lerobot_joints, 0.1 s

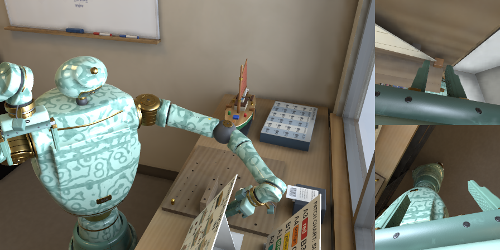R joints 148 47 -86 112 -97 144 -160, 303 -199 1278, 0 0 -100, 0 -100 0, 110. L joints 79 52 -85 59 -113 135 -4, 442 370 886, -55 -44 -71, 63 -78 0, 30. Torso joints 305. Base. Camera 1168 -246 1800, -74 45 -50, 53 85 -1
{"right_j1.pos": 148.4, "right_j2.pos": 46.8, "right_j3.pos": -86.4, "right_j4.pos": 112.4, "right_j5.pos": -97.1, "right_j6.pos": 143.6, "right_j7.pos": -160.3, "right_grip.pos": 100, "left_j1.pos": 78.8, "left_j2.pos": 51.6, "left_j3.pos": -85.4, "left_j4.pos": 58.5, "left_j5.pos": -113.4, "left_j6.pos": 135.4, "left_j7.pos": -4.5, "left_grip.pos": 27, "t1.pos": 304.6, "forward.pos": 0.0, "left.pos": 0.0, "turn_left.pos": 0.0}

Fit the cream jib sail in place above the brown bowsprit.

{"right_j1.pos": 148.4, "right_j2.pos": 46.8, "right_j3.pos": -86.4, "right_j4.pos": 112.4, "right_j5.pos": -97.1, "right_j6.pos": 143.6, "right_j7.pos": -160.3, "right_grip.pos": 100, "left_j1.pos": 78.9, "left_j2.pos": 51.5, "left_j3.pos": -85.5, "left_j4.pos": 58.4, "left_j5.pos": -113.4, "left_j6.pos": 135.6, "left_j7.pos": -4.6, "left_grip.pos": 0, "t1.pos": 304.6, "forward.pos": 0.1, "left.pos": 0.0, "turn_left.pos": 0.0}
